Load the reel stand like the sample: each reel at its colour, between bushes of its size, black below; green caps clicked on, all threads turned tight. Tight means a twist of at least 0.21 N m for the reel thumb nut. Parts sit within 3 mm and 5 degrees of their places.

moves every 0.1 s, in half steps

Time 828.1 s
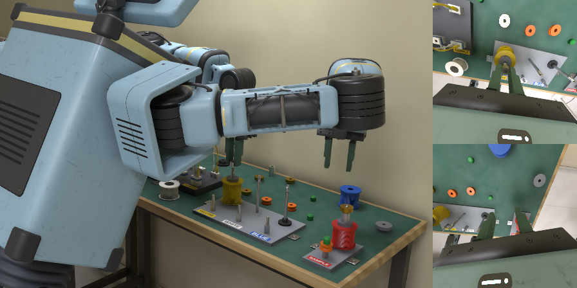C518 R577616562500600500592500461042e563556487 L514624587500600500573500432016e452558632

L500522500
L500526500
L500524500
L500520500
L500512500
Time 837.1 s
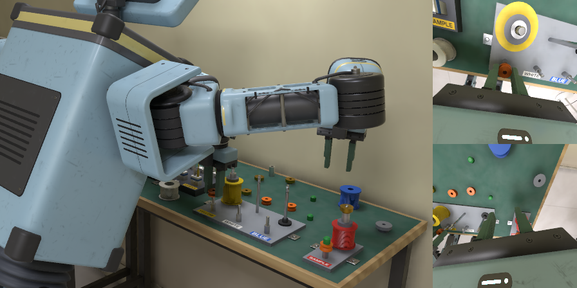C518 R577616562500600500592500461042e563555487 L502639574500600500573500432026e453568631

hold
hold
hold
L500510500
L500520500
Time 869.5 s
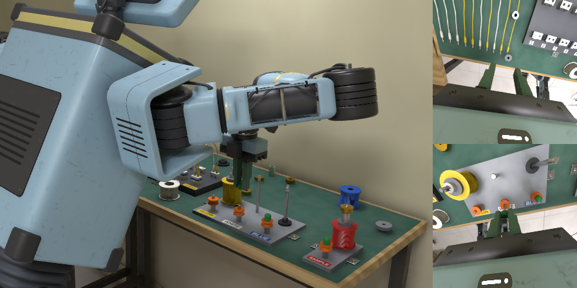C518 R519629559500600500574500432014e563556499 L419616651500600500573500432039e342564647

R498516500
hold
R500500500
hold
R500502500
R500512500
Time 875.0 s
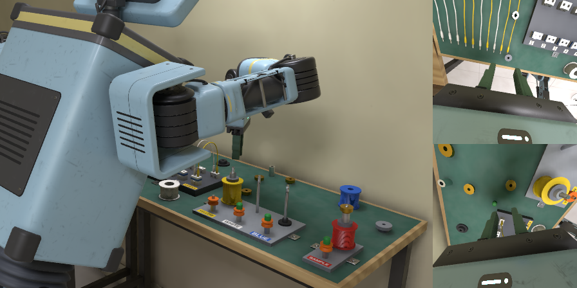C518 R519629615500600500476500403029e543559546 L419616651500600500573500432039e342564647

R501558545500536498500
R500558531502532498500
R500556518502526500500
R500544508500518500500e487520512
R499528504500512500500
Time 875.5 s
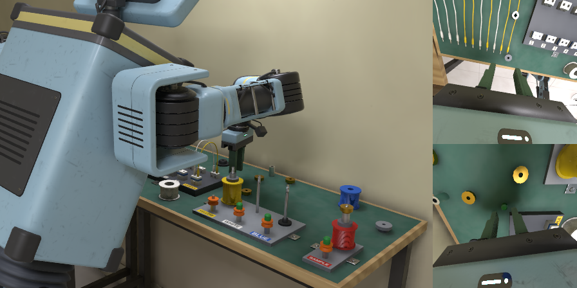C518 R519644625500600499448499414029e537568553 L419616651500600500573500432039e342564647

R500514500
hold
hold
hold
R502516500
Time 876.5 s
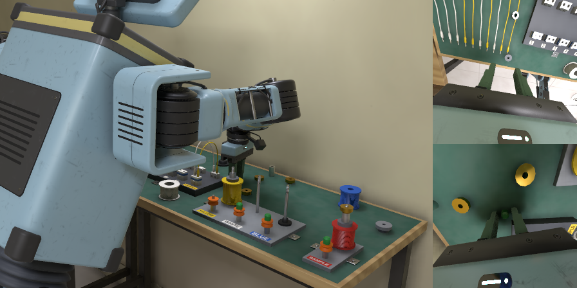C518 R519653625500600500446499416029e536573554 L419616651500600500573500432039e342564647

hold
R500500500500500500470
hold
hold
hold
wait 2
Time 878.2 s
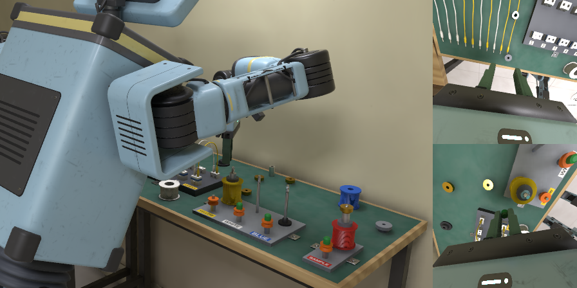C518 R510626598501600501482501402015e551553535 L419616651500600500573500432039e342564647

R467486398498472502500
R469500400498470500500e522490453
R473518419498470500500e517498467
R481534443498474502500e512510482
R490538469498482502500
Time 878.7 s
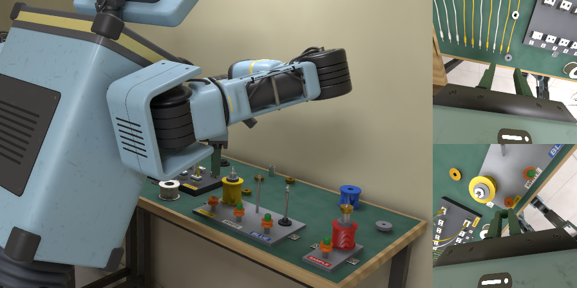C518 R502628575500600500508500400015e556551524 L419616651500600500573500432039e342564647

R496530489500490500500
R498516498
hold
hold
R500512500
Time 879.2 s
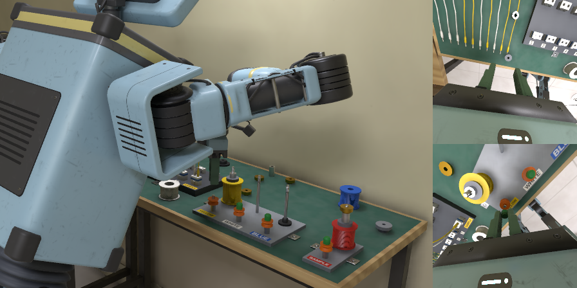C518 R502632573500600500513500401015e556553524 L419616651500600500573500432039e342564647

R500524500
R498530500
R500528500
R500524500
R500516502
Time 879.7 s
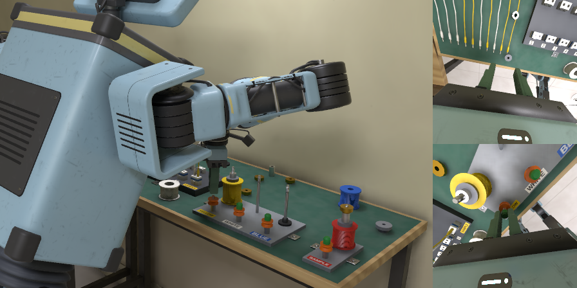C518 R502638573500600500512500401015e556558526 L419616651500600500573500432039e342564647

R500514500
R500514500
hold
hold
hold
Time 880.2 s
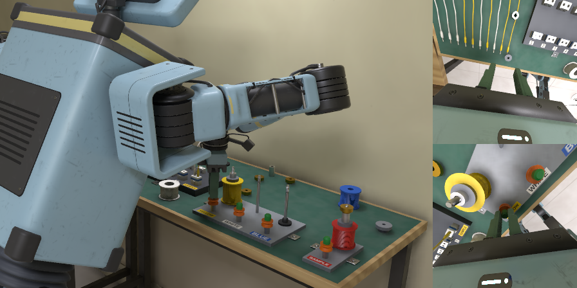C518 R502641573500600500512500401015e556560526 L419616651500600500573500432039e342564647

R500506500
R500512500
R500516500
R498518500
hold
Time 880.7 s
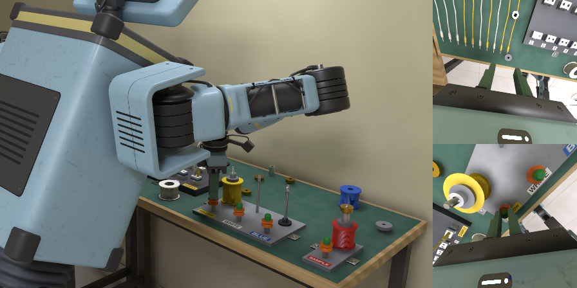C518 R502642573501600500512500401015e556560526 L419616651500600500573500432039e342564647

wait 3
R498510500
R498506500
R498500500
R498496500
hold
hold
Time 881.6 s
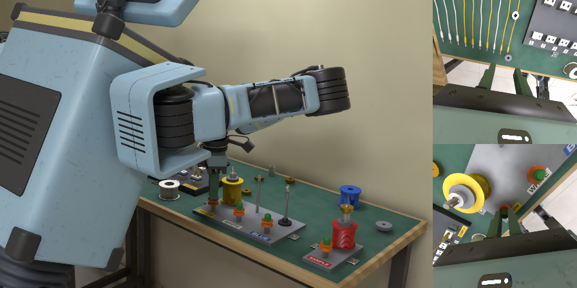C518 R502642573500600500513500401015e556560526 L419616651500600500573500432039e342564647

R498496500500500500512
hold
R500496500
hold
R502490500
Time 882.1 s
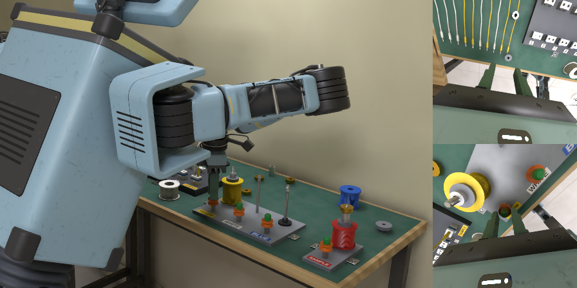C518 R502641573500600500513500401027e556560526 L419616651500600500573500432039e342564647

R500474500
R504452509e499468494
R514428523e498454491
R526424544500500500517e496458497
R538438567e488468510
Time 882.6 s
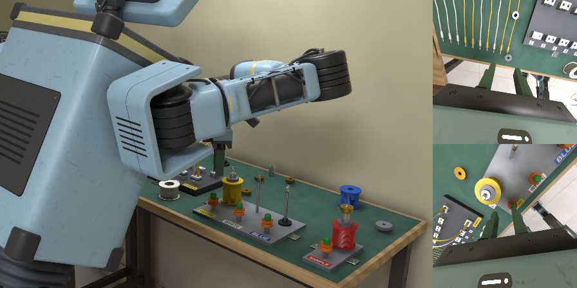C518 R506626580500600500512500401036e556552525 L419616651500600500573500432039e342564647

R545462582
R549478591
R553492594
R553500594
R553508594
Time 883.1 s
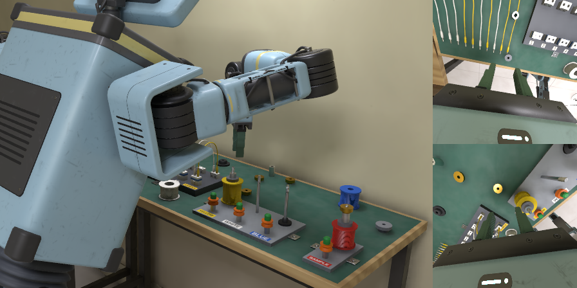C518 R520622604500600500512500401044e551552534 L419616651500600500573500432039e342564647

R551516594
R551524592e459526561
R549534589
R547544583
R539558569
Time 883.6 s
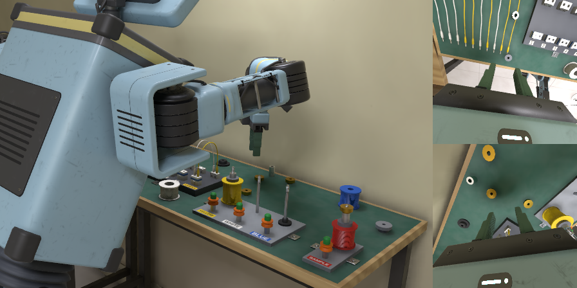C518 R533630627499600499512500401044e540561550 L419616651500600500573500432039e342564647

R533566558
R522570541
R513566525
R506552511
R503530505
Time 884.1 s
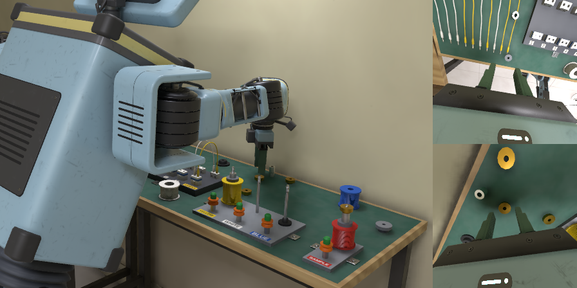C518 R537645635500600500512500401044e528574560 L419616651500600500573500432039e342564647

R502512502
R500504500
hold
hold
R500516500
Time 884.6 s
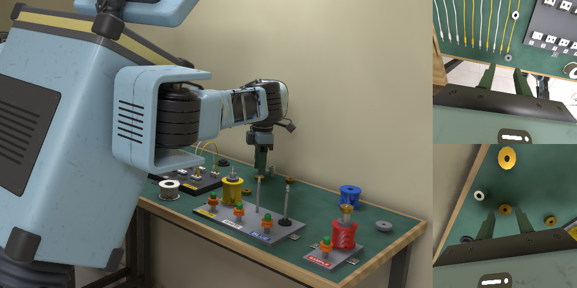C518 R537646635500600500513500401044e527575560 L419616651500600500573500432039e342564647

R500532500
R500536500
R502526500
R500516498
hold
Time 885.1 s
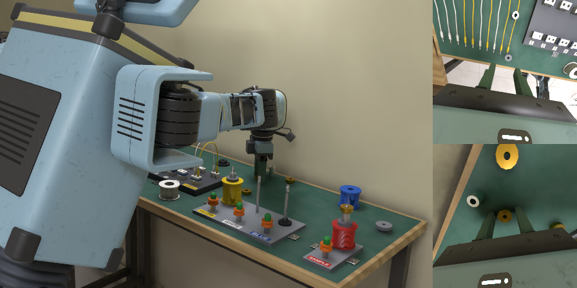C518 R538653635500600500513500401044e525580561 L419616651500600500573500432039e342564647

R500500500
hold
R498500500500500502460
R498500500500500502460
R500500500500500500462
hold
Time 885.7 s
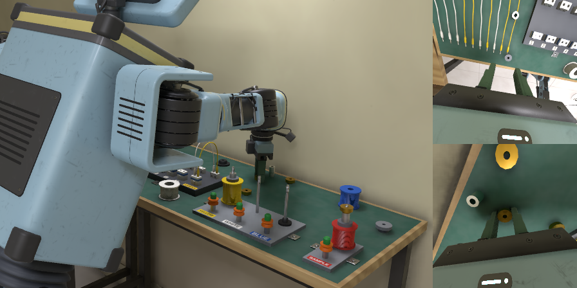C518 R537653635500600500513500401029e525580561 L419616651500600500573500432039e342564647

hold
hold
R498484498
R497468493
R492452478
R483446462
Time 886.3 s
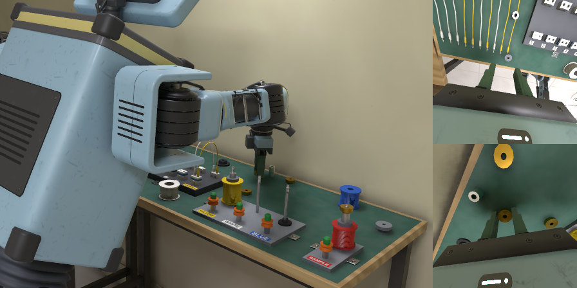C518 R537649634500600500513500401029e531575558 L419616651500600500573500432039e342564647

R476440446
R470440435
R466440426e554440442
R464442424
R465444420
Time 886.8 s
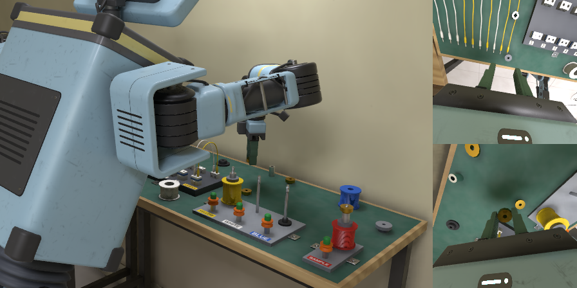C518 R528631616500600501513501401029e546560543 L419616651500600500573500432039e342564647

R463448419
R463446419
R463448419
R466456424e518462451
R470466435
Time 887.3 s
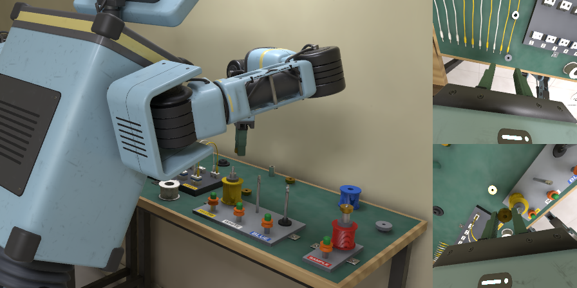C518 R518618595500600501513501401029e554549528 L419616651500600500573500432039e342564647

R477478451
R486490469
R493498484
R497500493
hold
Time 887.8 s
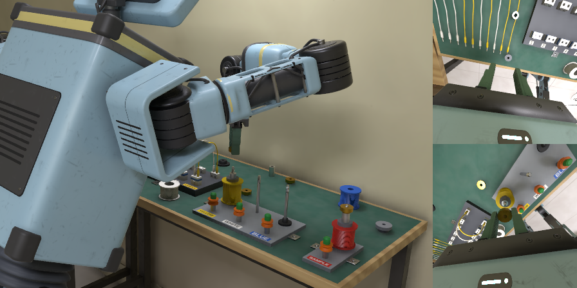C518 R515615587500600500512500401029e555547523 L419616651500600500573500432039e342564647

hold
hold
R500516502
R498532500
R498540500
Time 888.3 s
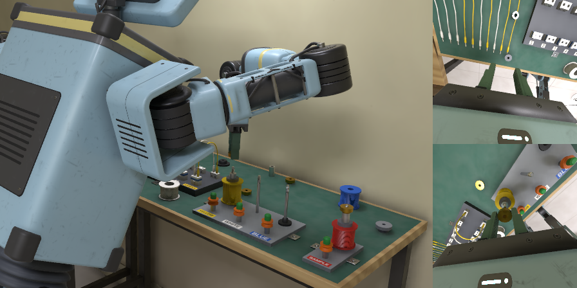C518 R515620587500600500512500401029e555549524 L419616651500600500573500432039e342564647

R500538500
R500528500
R500518500
R500512500
R500510500
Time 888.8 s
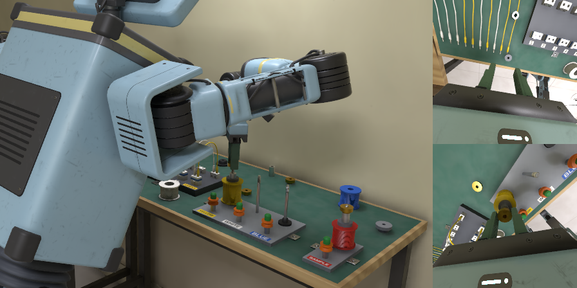C518 R515626587500600500512500401029e556552525 L419616651500600500573500432039e342564647

R500506500
hold
hold
R500504500
R500508500
R500510500
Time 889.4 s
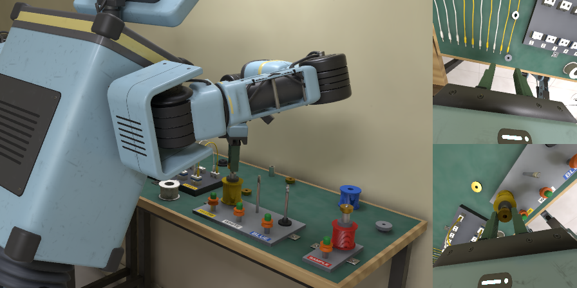C518 R515627587500600500512500401029e556553525 L419616651500600500573500432039e342564647

R500508500500506500500
R500504500500542500500e497496504
R500502500500580500500
R500502500500600500500e498490502
R500502500500604500500
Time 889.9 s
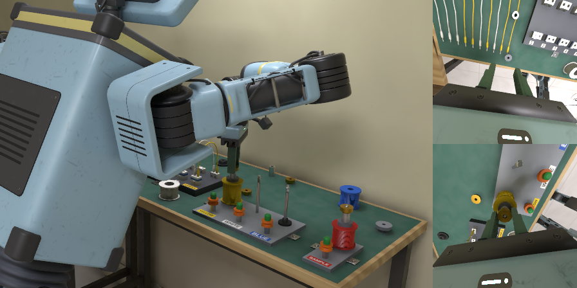C518 R515628587500600500464500407029e556553525 L419616651500600500573500432039e342564647

R500502500498604500500
R500502500500604502500e500494502
R500502500500604502500
R500502500500602500500
R500502500498604500500e495490505
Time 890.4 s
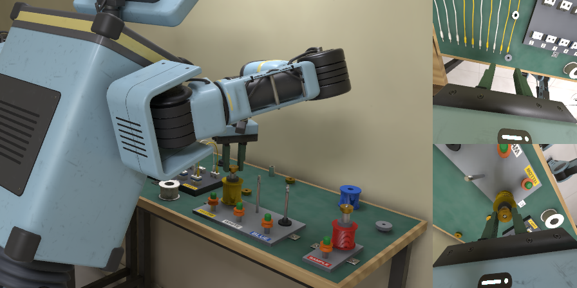C518 R515628587500600501403500476029e555551525 L419616651500600500573500432039e342564647

R500502500498604502500
R500502500500604500500
R500502500500604500500e495488503
R500502500500602502500
R500502500500604500500
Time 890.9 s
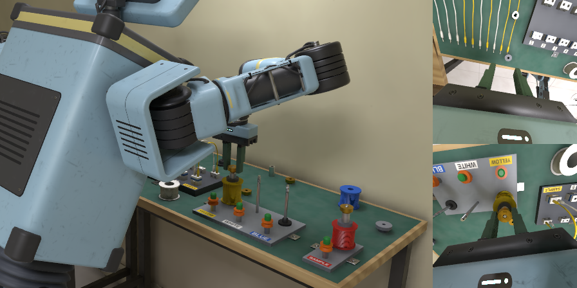C518 R515628587500600500424500565029e554548526 L419616651500600500573500432039e342564647

R500502500500604500500e498490500
R500502500500604500500
R500502500500604500500
R500502500500604502500e496486501
R500502500500602502500
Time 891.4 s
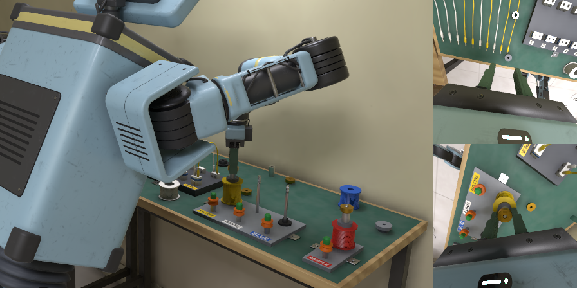C518 R515628587500600500510500599029e553545527 L419616651500600500573500432039e342564647

R500502500500598500500
R500502500500562500500
hold
R500502500500504500500
hold
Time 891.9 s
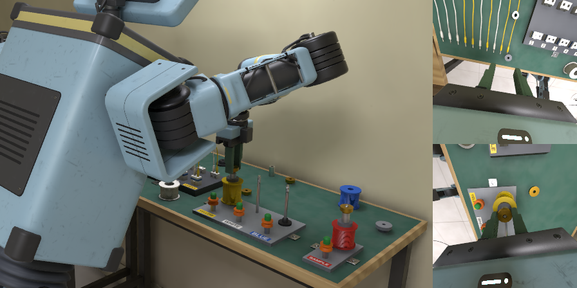C518 R515628587500600500554500584029e552544527 L419616651500600500573500432039e342564647

hold
R500502500500498500510
R500502500500498500508
hold
hold
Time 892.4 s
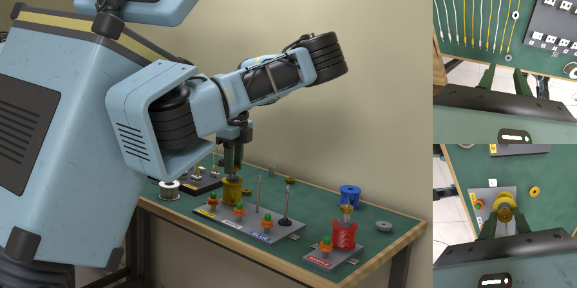C518 R515629587500600500554500584037e552544527 L419616651500600500573500432039e342564647

R500500500500492500500
R500500500500456500500
R500500500500418500500
R500500500500398500500e505510497
R500498500500394500500
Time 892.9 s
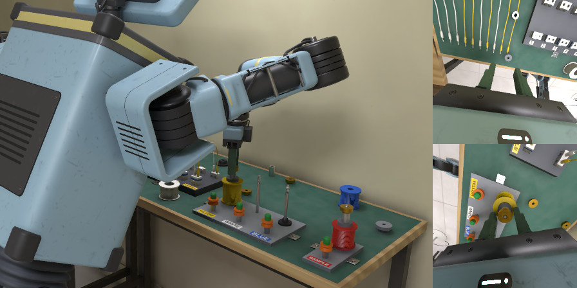C518 R515629587500600500507500600037e553546527 L419616651500600500573500432039e342564647

R500498500500394500500
R500500500500396500500e502508500
R500502500502394500500
R500500500502394500500
R500500500500394500500e502506498
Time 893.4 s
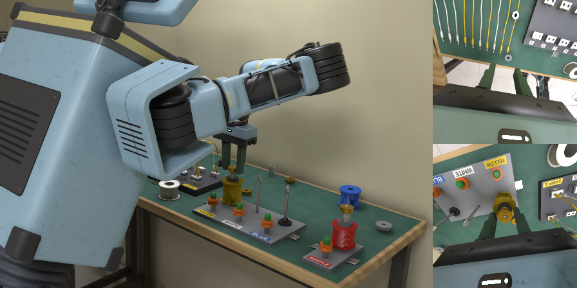C518 R515629587500600500420500561037e555549526 L419616651500600500573500432039e342564647

R500500500500394498500
R500500500500394498500
R500500500500394500500
R500500500500394500500e502508498
R500500500500394500500
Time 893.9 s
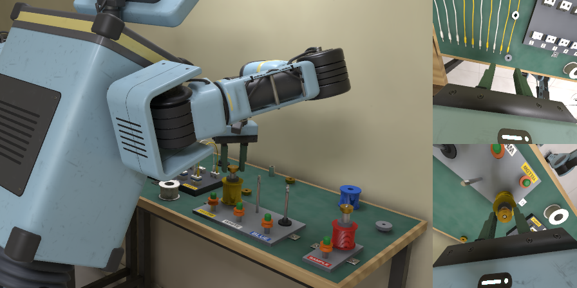C518 R515629587500600500405500468037e555551526 L419616651500600500573500432039e342564647

R500500500500394500500
R500500500500394500500e502506498
R500500500500394500500
R500500500500394500500
R500500500500394500500e503502496
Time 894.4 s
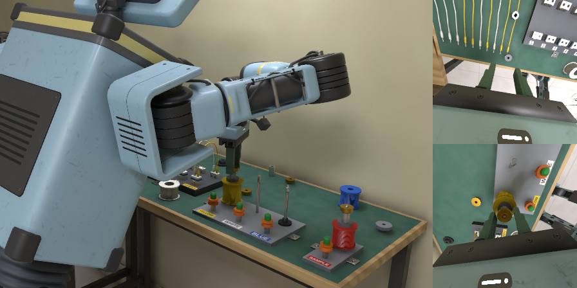C518 R515629587500600500474500403037e556553525 L419616651500600500573500432039e342564647

R500500500500392500500
R500500500500392500500
R500502500500394500500e502508498
R500500500500394500500
R500498500500394500500
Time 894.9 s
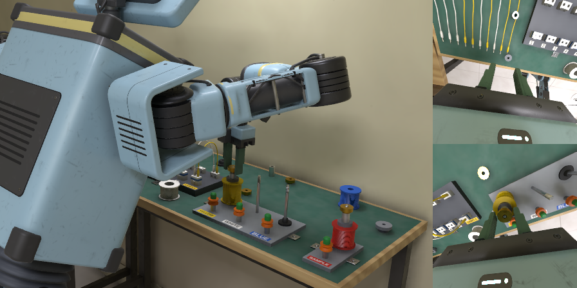C518 R515629587500600500566500425037e556555525 L419616651500600500573500432039e342564647

R500500500500396500500e500500500
R502502500500394500500
R500500500500394500500
R500500500500402500500
R500500500500438500500
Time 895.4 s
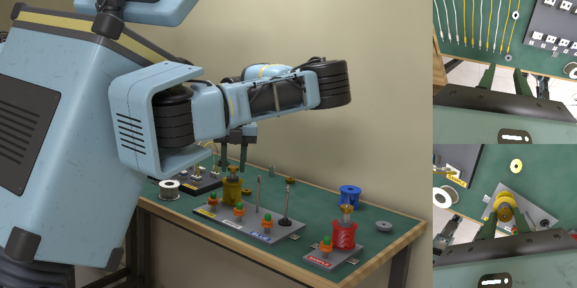C518 R515629587500600500600500503037e556556525 L419616651500600500573500432039e342564647

R500500500500476500500
hold
hold
R500500500500500500463
hold
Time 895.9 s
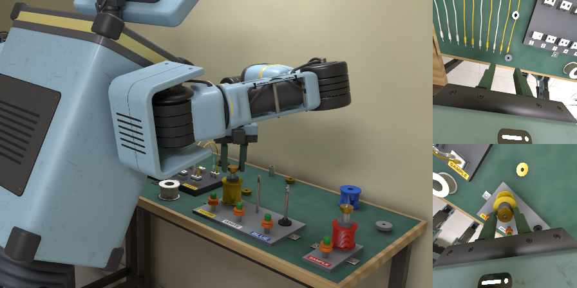C518 R515629587500600500598500522030e556557525 L419616651500600500573500432039e342564647

hold
hold
R500500500500508500500
R500500500500544500500e498488502
R500500500500584500500
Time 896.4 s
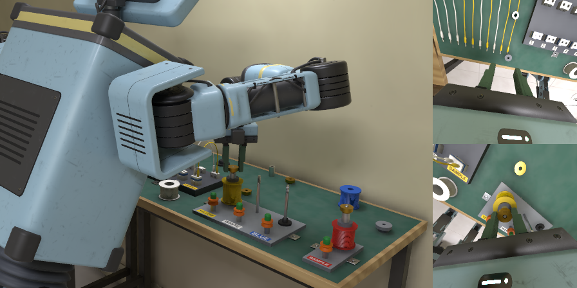C518 R515629587500600500599500516029e556556525 L419616651500600500573500432039e342564647

R500500500500602500500
R500500500500606500500
R500500500500606500500e497496504
R500500500500606500500
R500500500500606500500e498490502
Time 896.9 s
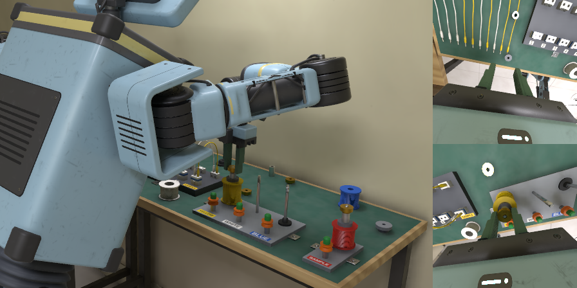C518 R515629587500600500564500423029e556555525 L419616651500600500573500432039e342564647

R500500500500608500500
R500500500500608502500
R500500500500606502500e500494498
R500500500500606500500
R500500500500606500500
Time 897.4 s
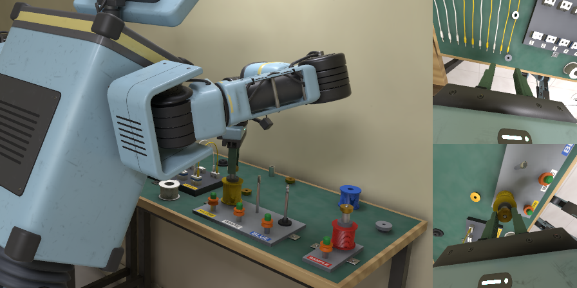C518 R515629587500600500471500404029e556553525 L419616651500600500573500432039e342564647

R500500500500606500500e497490504
R500500500500606500500
R500500500500608500500
R500500500500606502500e495490503
R500500500500606502500
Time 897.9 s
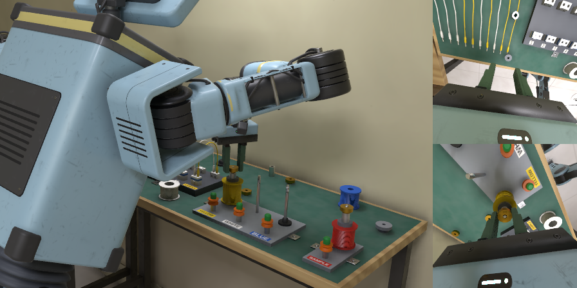C518 R515629587500600501404500471029e555551526 L419616651500600500573500432039e342564647

R500500500498606502500
R500500500498606502500
R500500500500608500500e495488503
R500500500500608500500
R500500500500606500500
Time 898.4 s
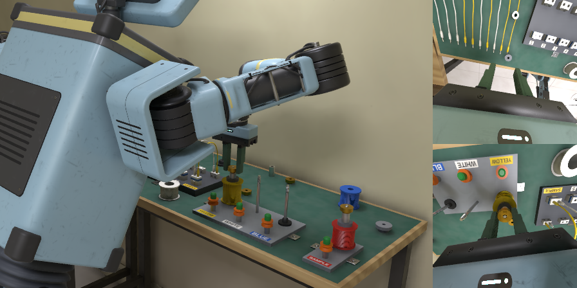C518 R515629587500600500417500556029e554548526 L419616651500600500573500432039e342564647

R500500500500606500500e498490500
R500500500500606500500
R500500500500606500500e495488503
R500500500500606502500
R500500500500606502500e496488501
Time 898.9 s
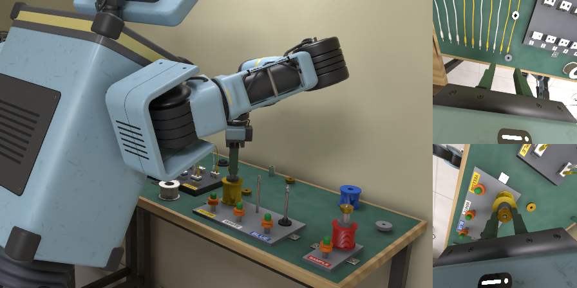C518 R515629587500600500510500599029e553546527 L419616651500600500573500432039e342564647

R500500500500600500500
R500500500500564500500
hold
hold
hold
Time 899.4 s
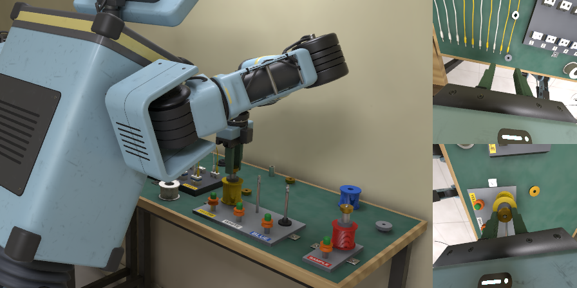C518 R515629587500600500555500584029e553544527 L419616651500600500573500432039e342564647

R500500500500500500510
R500500500500500500508
hold
hold
R500500500500476500500
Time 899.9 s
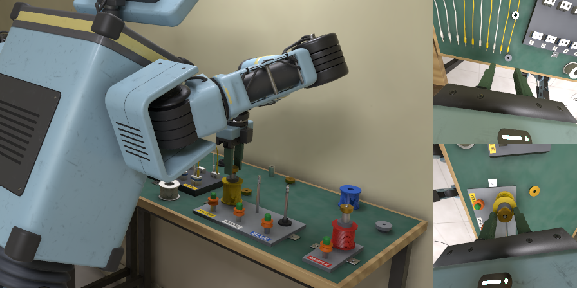C518 R515629587500600500553500585037e553544527 L419616651500600500573500432039e342564647

R500500500500434500500
R500500500500406500500e502506498
R500500500500396500500
R498500500500394500500
R500500500502394500500
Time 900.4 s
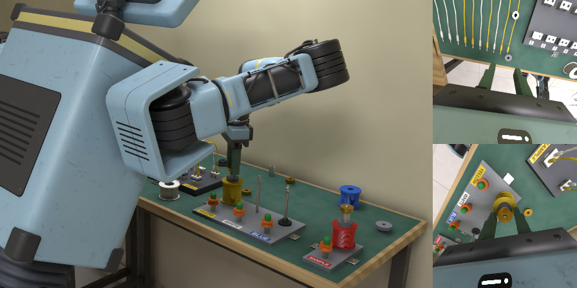C518 R515629587500600500469500595037e554547526 L419616651500600500573500432039e342564647

R500500500502394500500e502508498
R500500500500394498500
R500500500500394498500
R500500500500394500500e502510500
R500500500500394500500
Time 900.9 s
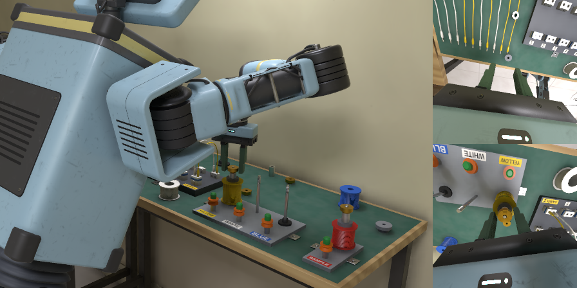C518 R515629587500600500404500527037e555550526 L419616651500600500573500432039e342564647

R500500500500394500500
R500502500500394500500e502506498
R500500500502394500500
R500500500500394500500
R500500500500396500500
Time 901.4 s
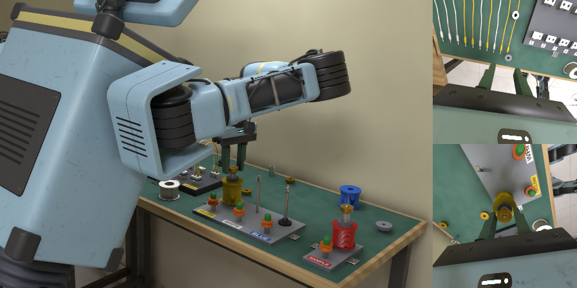C518 R515629587500600500424500435037e555552526 L419616651500600500573500432039e342564647

R500500500500394500500e500504502
R500500500500392500500
R500500500500394500500
R500500500500394500500e503502496
R500500500500394500500
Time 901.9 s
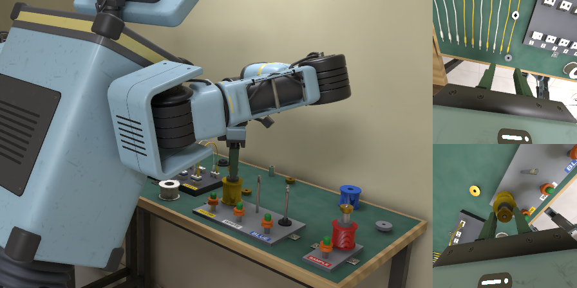C518 R515629587500600500502500400037e556554525 L419616651500600500573500432039e342564647

R500500500500394500500
R500502500500396500500
R500500500502396500500e500504500
R500500500500394500500
R500500500500394500500
